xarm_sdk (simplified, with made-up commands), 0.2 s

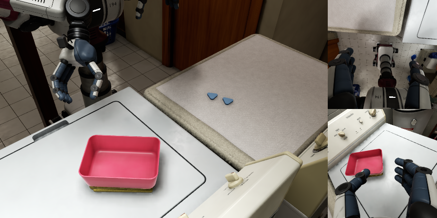R 613 -321 1247, 62 -47 -62, -68 -72 -13, 58, tips 0 -39 145, 23 37 146, 0 37 146, -23 38 146. L 453 80 1320, 0 0 -100, 0 -100 0, 126, tips 0 76 145, 23 -74 147, 0 -74 147, -23 -74 147. Camera 1205 -544 1738, -55 49 -67, 66 75 1
right.set_servo_cartesian([612.8, -321.2, 1246.9, -168.0, -50.3, -52.5])
right.set_gripper_position(393)
right.move_thumb(0.0, -38.9, 144.6)
right.move_index(23.0, 37.1, 146.2)
right.move_middle(0.0, 37.2, 146.5)
right.move_ring(-23.0, 37.5, 146.3)
left.set_servo_cartesian([452.9, 79.6, 1319.6, -180.0, 0.0, 0.0])
left.set_gripper_position(850)
left.move_thumb(0.0, 75.8, 144.9)
left.move_index(23.0, -74.1, 146.5)
left.move_middle(0.0, -74.1, 146.5)
left.move_ring(-23.0, -74.1, 146.5)

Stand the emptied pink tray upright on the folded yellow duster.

right.set_servo_cartesian([603.9, -316.1, 1253.9, -168.3, -50.2, -52.4])
right.set_gripper_position(398)
right.move_thumb(0.0, -38.7, 144.6)
right.move_index(23.0, 37.4, 146.2)
right.move_middle(0.0, 36.8, 146.3)
right.move_ring(-23.0, 37.9, 146.3)
left.set_servo_cartesian([453.2, 79.5, 1319.5, -180.0, 0.0, 0.0])
